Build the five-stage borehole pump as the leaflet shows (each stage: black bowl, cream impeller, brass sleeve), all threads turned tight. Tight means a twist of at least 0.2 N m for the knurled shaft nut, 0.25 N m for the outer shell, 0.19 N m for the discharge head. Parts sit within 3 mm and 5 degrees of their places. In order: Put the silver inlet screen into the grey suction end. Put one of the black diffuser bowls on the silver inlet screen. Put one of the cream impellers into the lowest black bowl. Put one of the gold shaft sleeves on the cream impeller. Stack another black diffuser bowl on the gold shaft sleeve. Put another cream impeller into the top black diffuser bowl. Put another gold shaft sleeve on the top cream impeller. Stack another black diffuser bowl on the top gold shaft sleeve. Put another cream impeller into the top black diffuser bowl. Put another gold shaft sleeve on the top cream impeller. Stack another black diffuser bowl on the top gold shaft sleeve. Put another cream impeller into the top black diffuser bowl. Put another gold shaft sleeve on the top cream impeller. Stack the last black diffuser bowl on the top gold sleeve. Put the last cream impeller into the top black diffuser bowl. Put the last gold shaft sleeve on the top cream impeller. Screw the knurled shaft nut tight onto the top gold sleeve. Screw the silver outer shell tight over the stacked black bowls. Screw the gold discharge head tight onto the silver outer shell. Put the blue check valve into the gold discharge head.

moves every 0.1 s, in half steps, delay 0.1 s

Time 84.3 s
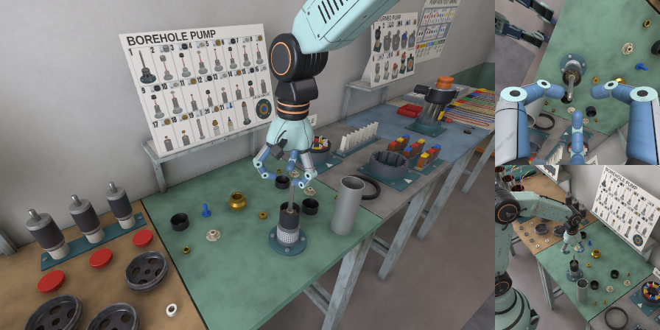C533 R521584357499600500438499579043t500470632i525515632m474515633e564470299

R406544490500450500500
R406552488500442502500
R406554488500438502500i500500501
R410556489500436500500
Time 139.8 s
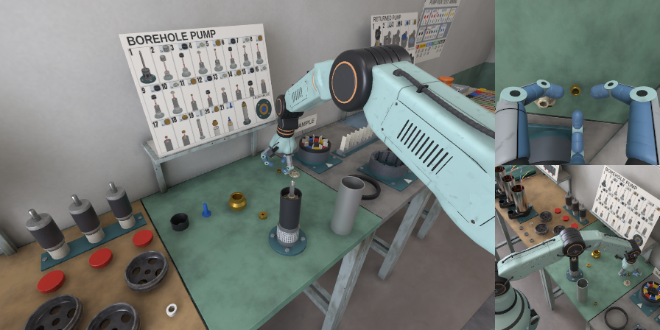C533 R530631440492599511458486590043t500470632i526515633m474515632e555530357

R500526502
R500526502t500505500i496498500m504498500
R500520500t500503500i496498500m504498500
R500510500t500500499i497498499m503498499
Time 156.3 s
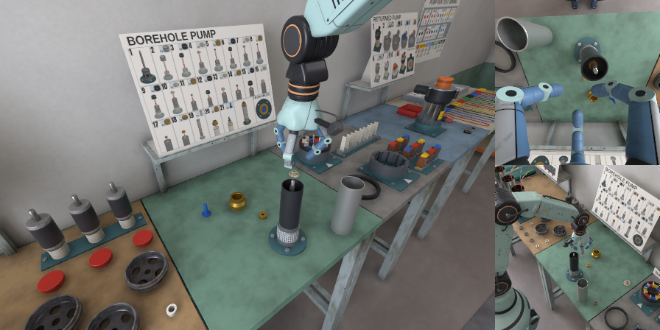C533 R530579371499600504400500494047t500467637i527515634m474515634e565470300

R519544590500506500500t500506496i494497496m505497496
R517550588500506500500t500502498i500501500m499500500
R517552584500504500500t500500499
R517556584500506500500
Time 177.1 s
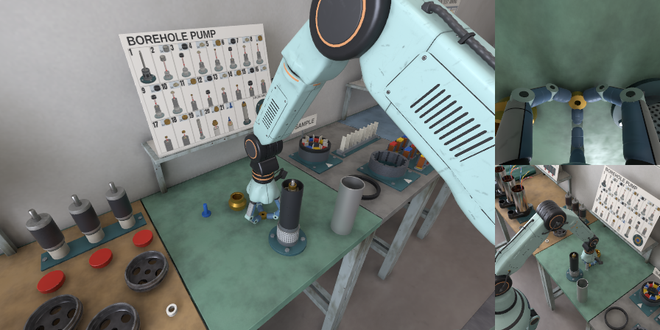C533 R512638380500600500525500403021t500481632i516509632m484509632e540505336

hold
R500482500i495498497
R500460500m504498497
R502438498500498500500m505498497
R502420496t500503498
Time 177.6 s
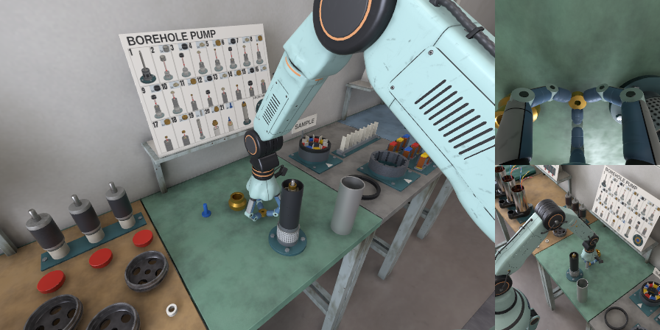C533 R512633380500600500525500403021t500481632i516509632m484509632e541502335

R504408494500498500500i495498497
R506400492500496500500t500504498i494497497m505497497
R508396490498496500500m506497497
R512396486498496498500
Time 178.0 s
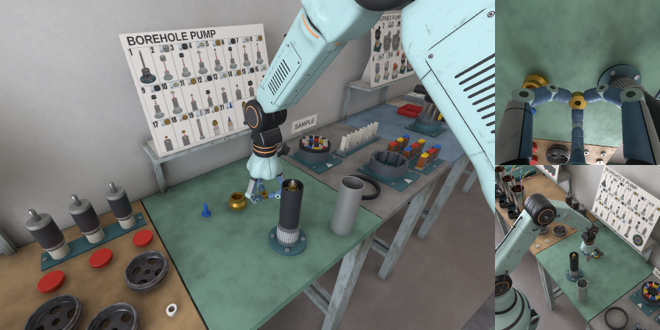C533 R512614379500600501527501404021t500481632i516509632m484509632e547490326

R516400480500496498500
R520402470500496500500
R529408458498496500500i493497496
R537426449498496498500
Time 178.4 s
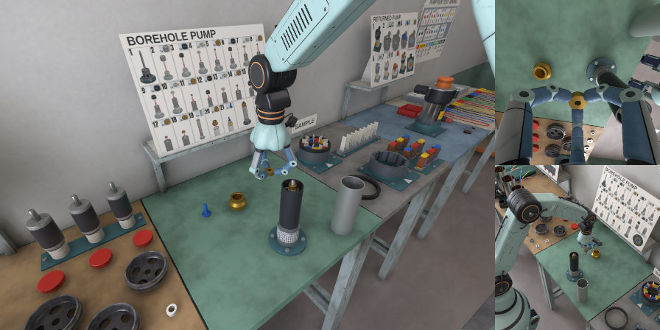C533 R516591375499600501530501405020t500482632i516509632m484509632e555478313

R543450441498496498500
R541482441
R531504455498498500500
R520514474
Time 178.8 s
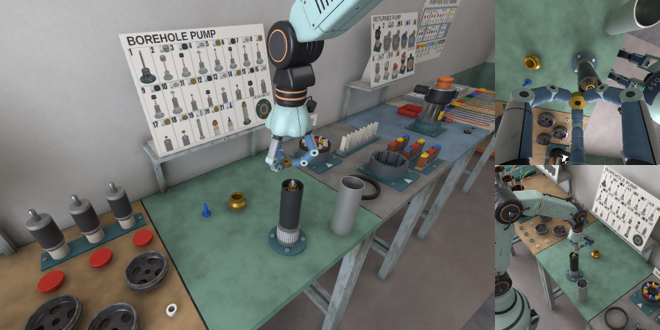C533 R524579362500600500533500406020t500482632i516509632m484509632e564470299

R510512488
hold
hold
hold
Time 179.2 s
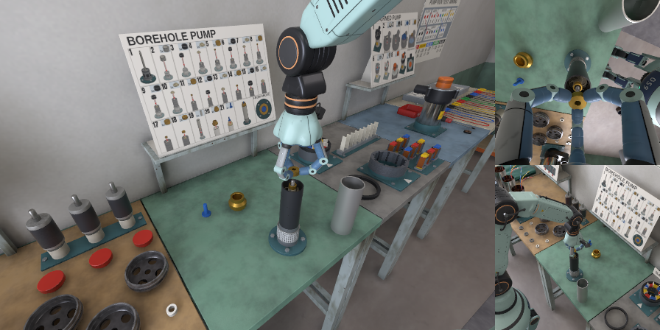C533 R527582359500600500533500406020t500482632i516509632m484509632e565469297

hold
R500514500
R500526500
R500524500498500498500
R500518500
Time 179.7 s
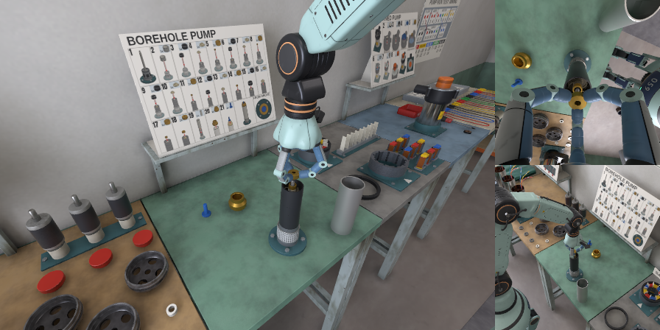C533 R527584359500600500533500406020t500482632i516509632m484509632e564470299

R500516500
R500514500
R500508500
hold
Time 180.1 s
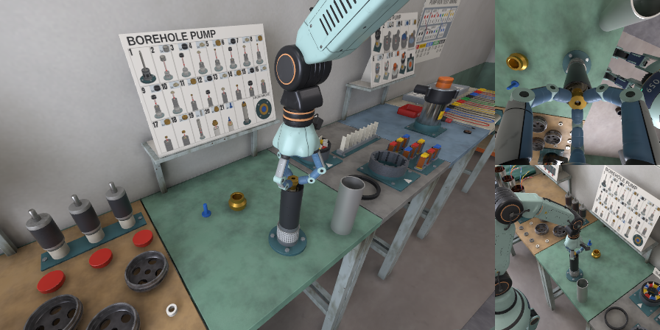C533 R527588359501600499533499406020t500482632i515509632m484509632e563471301

hold
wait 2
R500502500502520500500t500505497i491496495m509495495
R500502500502544500500t500506497i490496494m510495494
R500502500500570502500
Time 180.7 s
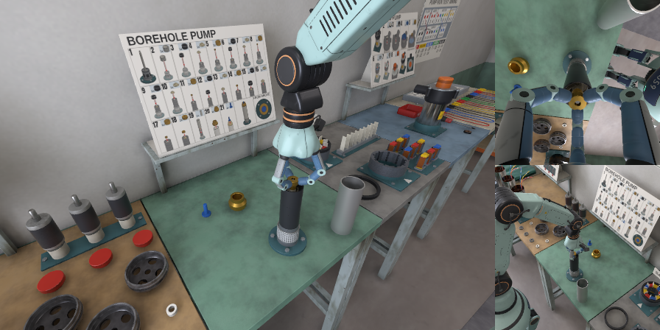C533 R527588359501600500523499403020t500482631i516509632m484509632e563471301

R500502500500594502500
R500502500500604500500
R500502500500608500500
R500502500500606500500
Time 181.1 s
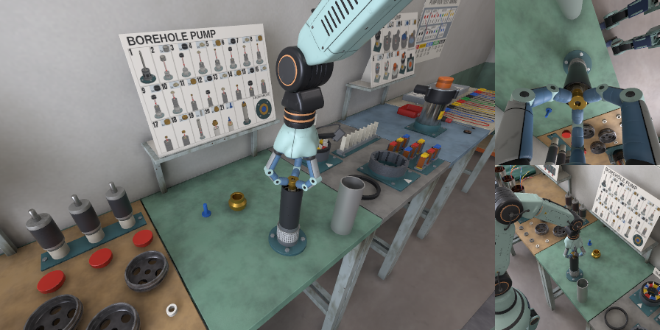C533 R527588358500600499455499411020t500482631i516509632m484509632e563471301

R500502500500608500500
R500502500500606500500
R500502500500606500500
R500502502500608500500
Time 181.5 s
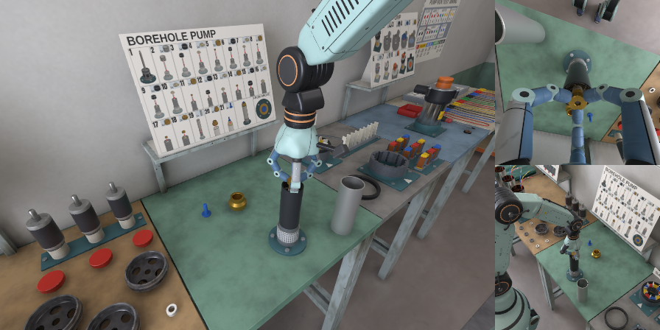C533 R527588358499600499404499472020t500482631i516509632m484509632e563471301

R500502502500606500500
R500500502502604500500
R500500502502608500500
R500502502500606502500
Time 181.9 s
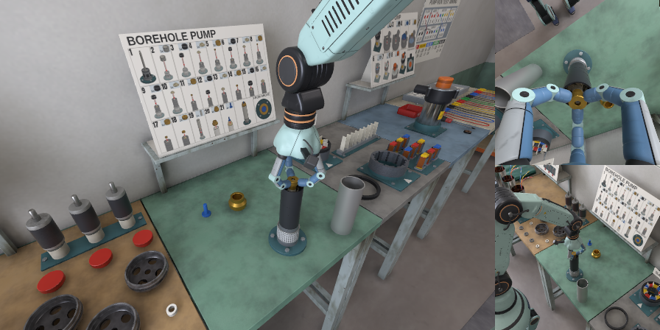C533 R527588358500600500414500550020t500482631i516509632m485509632e563471301

R500500502500606502500
R500500502500604500500
R500500502500606500500i489497494m509494494
R500500502500606500500
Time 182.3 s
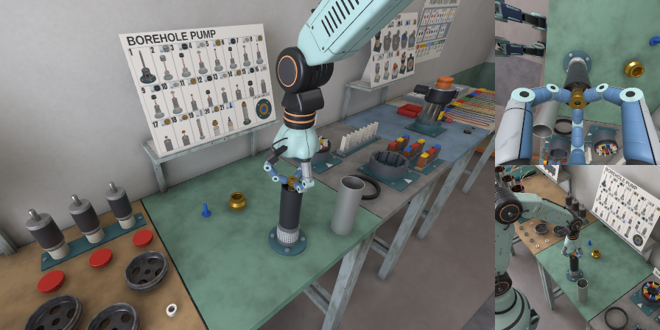C533 R527588358500600500477500597020t500482631i516509632m485509632e563471301

R500500502500606500500
R500500502502606500500
R500500502502606500500
R500500502500604502500
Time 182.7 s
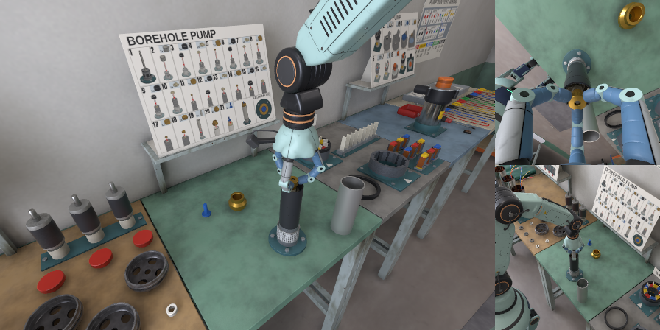C533 R527588358501600501555499583020t500482631i515509632m484509632e563471301

R500500502500606502500
R500500502500608500500
R500500500500606500500
R500500500502606500500
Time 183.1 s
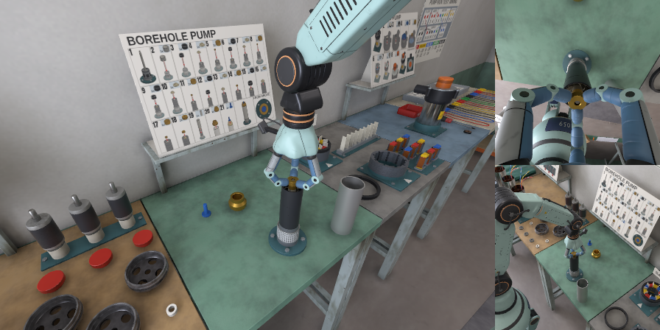C533 R527588358500600500600500508020t500482632i515509632m484509632e563471301

R500500500502606500500
R500500500500606500500
R500500500500600500500
R500500500500560500500
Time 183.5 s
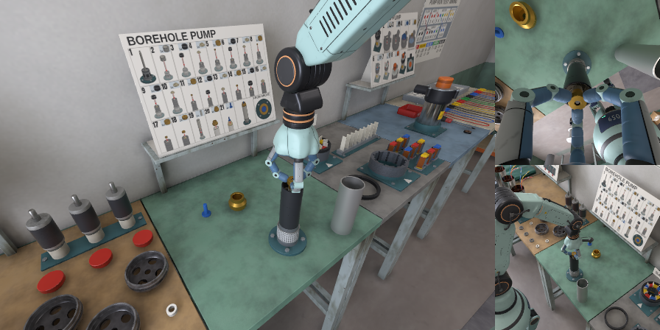C533 R527588359501600499581499441020t500482632i515509632m484509632e563471301

R500500500500520500500
hold
hold
R500500500500498500500t500504497i492498495m508496495
R500500500500494500500t500501499i497499499m503499499
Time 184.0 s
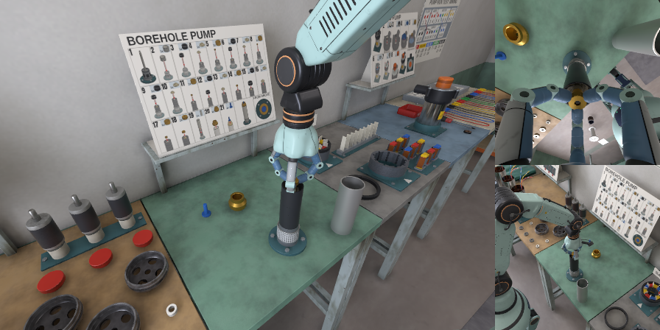C533 R527589359501600499569499428020t500482632i515509632m484509632e563471301

R500500500500486500500t500499500i501500500m499500500
R500500500500476500500t500497500i503501500m497502500
R500500500500460500500
R500500500500442500500
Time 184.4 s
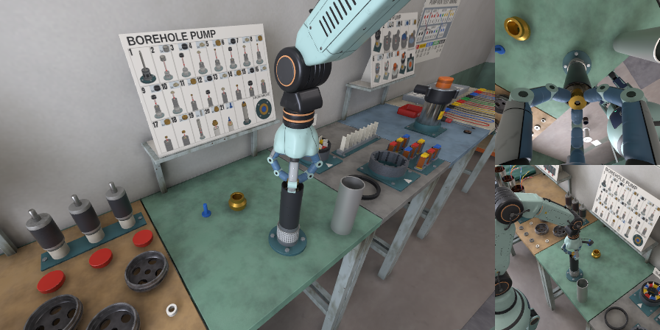C533 R527588359501600499579499439024t500480632i517510632m482510632e563471301

R500500500500422500500i501501500
R500500500500408500500
R500500500500400500500i501501500
R500500500500396500500t500499501
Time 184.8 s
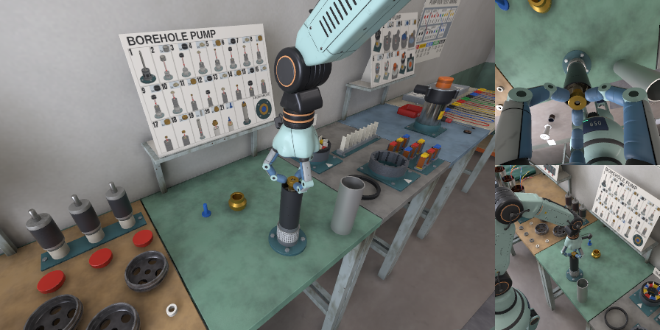C533 R527588359501600500599499487027t500479631i518511632m481511632e563471301

R500500500500398500500
R500500500500398500500m499500501
R500500500500398498500
R502500500500398498500
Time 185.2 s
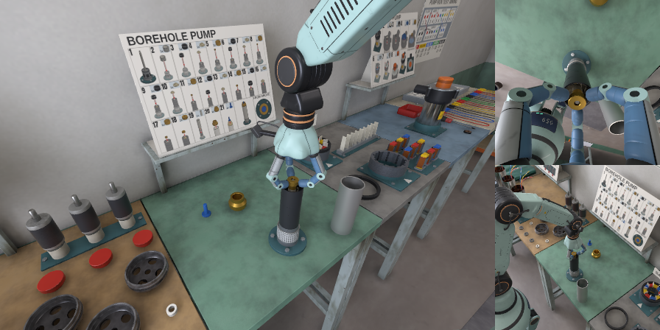C533 R527588359500600501579499561028t500478632i519511632m481511632e563471301

R500500500498396500500
R500500500498396500500
R500500500500400500500i500500501
R500500500500396500500
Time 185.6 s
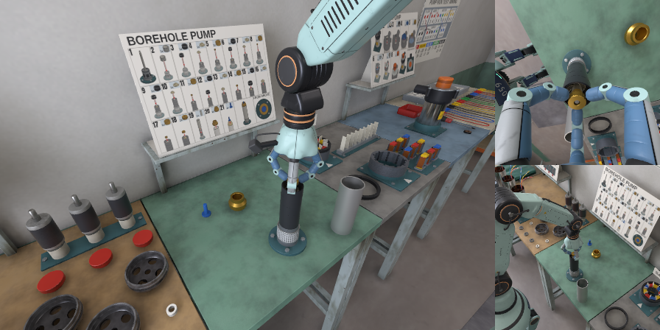C533 R527588359500600500513500599028t500478632i519511632m480511633e563471301

R500500500500396500500
R500500500500398498500
R500500500500398498500
R500500500500396500500
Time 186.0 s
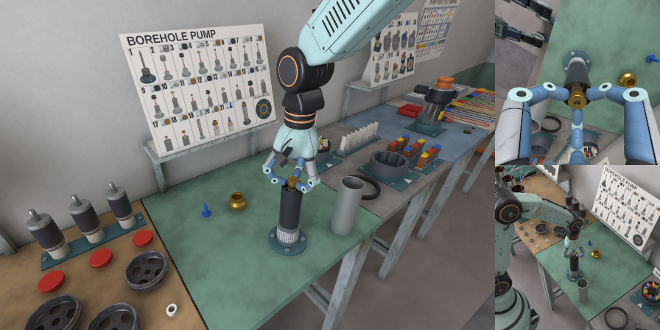C533 R527588359499600501439499579029t500478632i519511633m480511633e563471300

R500500500498396500500
R500500500500398498500
R500502500500398500500
R500500500500398500500
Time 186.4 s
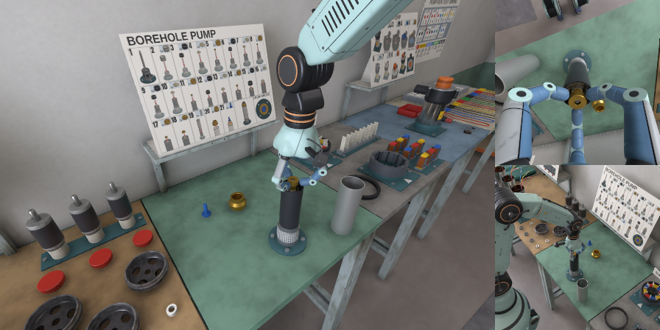C533 R527588359499600500401499513029t500478632i519511633m480511633e563471301

R502500502500398498500
R500500500500398498500
R500500500500396500500
R500500500500396500500
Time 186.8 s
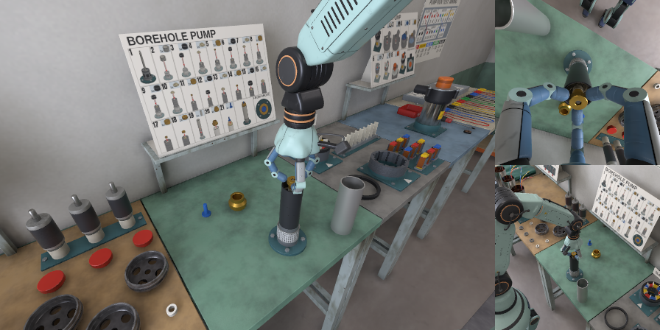C533 R527589359500600499428499431029t500478632i519511633m480511633e563471301

R500500500500398500500
R500500500500398500500
R500500500500400500500
R500500500500404498500
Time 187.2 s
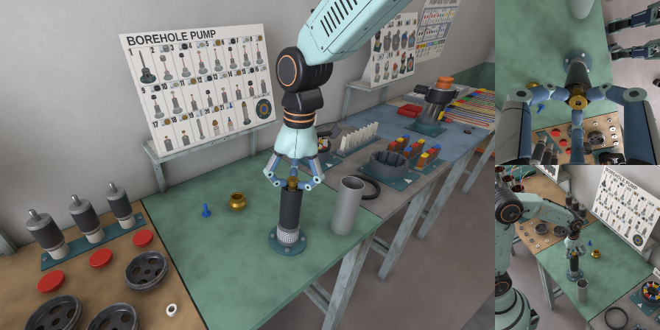C533 R527589359500600499487499401029t500478632i519511633m480511633e563471301

R500500500500440498500
R500500500500478500500
hold
hold
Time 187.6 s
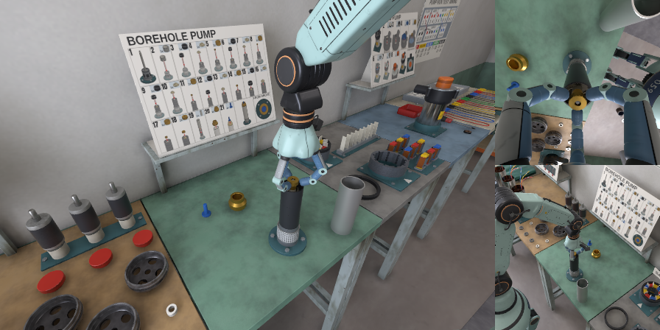C533 R527589359501600499533499406029t500478632i519511633m480511633e563471301

R500500500500504500500t500505500i495497500m505498500
R500500500500506500500
R500500500500514500500
R500500500500526500500t500499500i499499499m501499499
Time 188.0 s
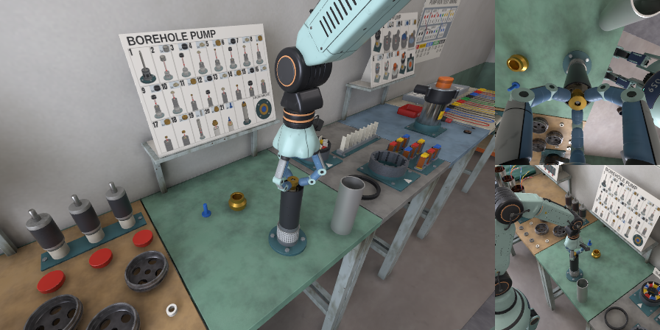C533 R527588359501600499530499405022t500481633i516509634m483510633e563471301

R500500500500542500500t500502498i495497496m505497496
R500502500500556500500t500505497i491495494m509494494
R500500500500576500500t500508495i488494492m511493492
R500500500500592502500t500506497i490496494m509494494
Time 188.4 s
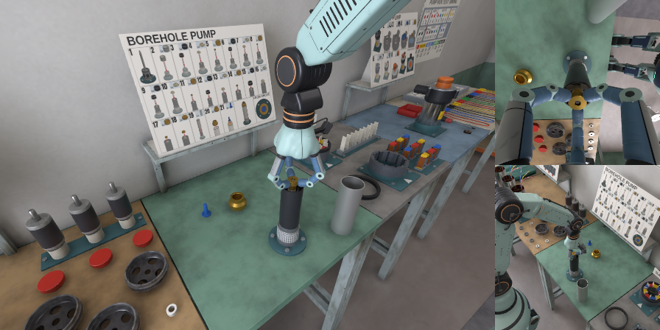C533 R527589358500600499501499400021t500481632i516508632m484510632e563471301

R500500502500600502500t500507496i489496493m510494494
R500498502500604500500
R500500500500602500500t500506496i489495493
R500500500500602500500
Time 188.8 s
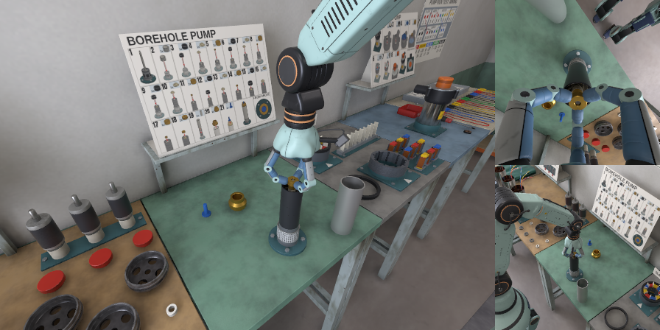C533 R527589359499600499433499426020t500482632i516508632m484509632e563471301

R500500500500602500500
R500500500500604500500
R500500502500602500500
R500500502500604500500
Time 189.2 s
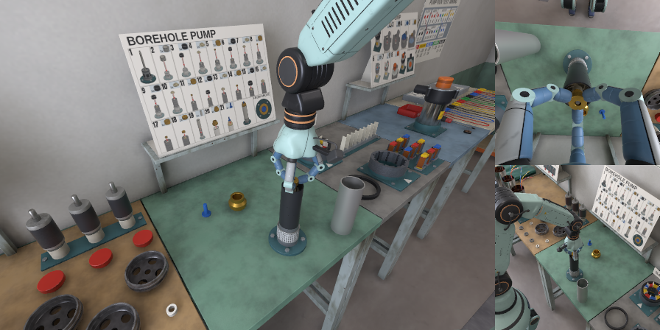C533 R527589358499600500400499494020t500482632i516508632m485509632e563471301

R500500500500602500500
R500500500500602500500
R500500502500604502500
R500500502502604502500i488496493m509493494
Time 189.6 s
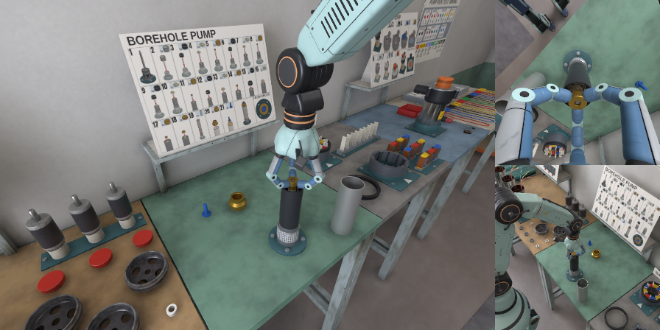C533 R527589358500600500425500567020t500482632i516508632m485509632e563471301

R500500500502602500500
R500500502500602500500
R500500502500600502500
R500500500500602500500
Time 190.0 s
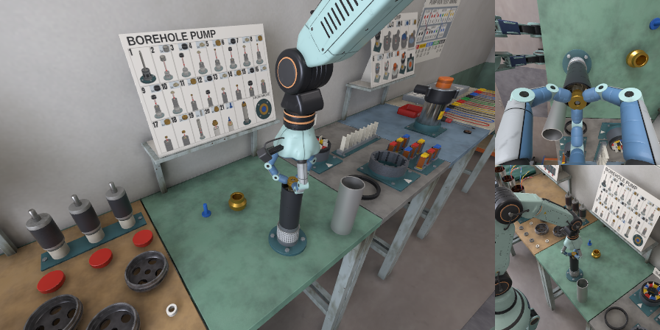C533 R527589359500600501495499600020t500481632i515508632m484508632e563471301

R500500500500602500500
R500500500500602500500
R500500500500604500500
R500500500502602500500
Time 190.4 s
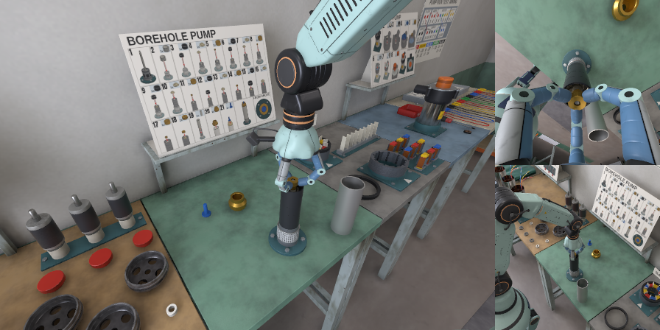C533 R527589359501600500567500574020t500481632i515508632m484508632e563471301

R500498500502602500500
R500498500500602502500
R500500500500604502500
R500500500500602500500
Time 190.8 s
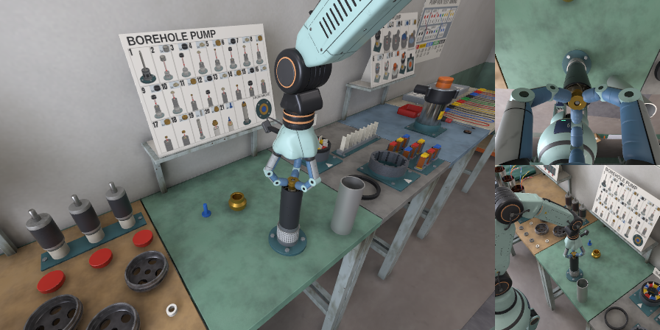C533 R527589358500600500600500505020t500482632i515508632m484508632e563471301

R500500500500602500500
R500500502500596500500
R500498502500558500500
Rt500507496i490495494m510495494
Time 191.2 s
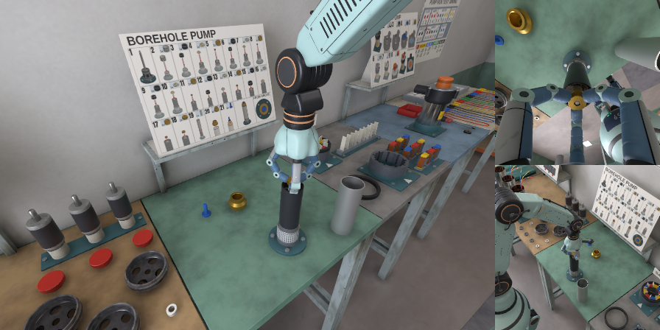C533 R527589358500600499576499435019t500482631i515508632m484508632e563471301

R500500500500504500500
hold
Rt500505497i492496495m508496495
Rt500503498i495497497m505497497
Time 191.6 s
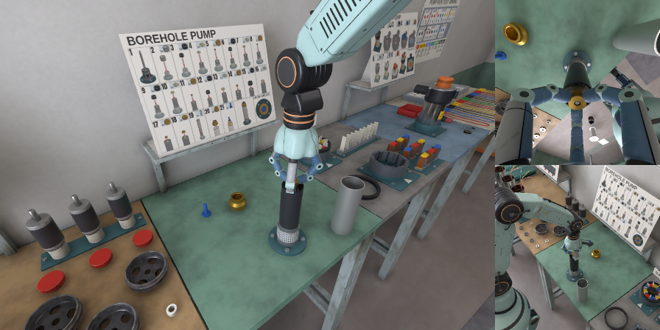C533 R527589358500600499569499428020t500482631i515508632m484508632e563471301

R500500502500496498500t500501499i498499499m502499499
R500500502500494498500t500499500i501500500m499500500
R500500500500486500500t500497500i502502500m498501500
R500500500500474502500t500497500i503501500m498501500
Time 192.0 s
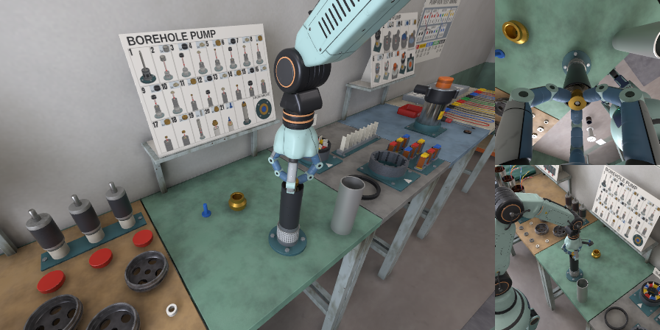C533 R527589359501600499572499431022t500481632i516509633m482509633e563471301

R500500500500460500500
R500500500500444500500m499501500
R498500500500424500500
R500500500500408500500i501501500m500501500
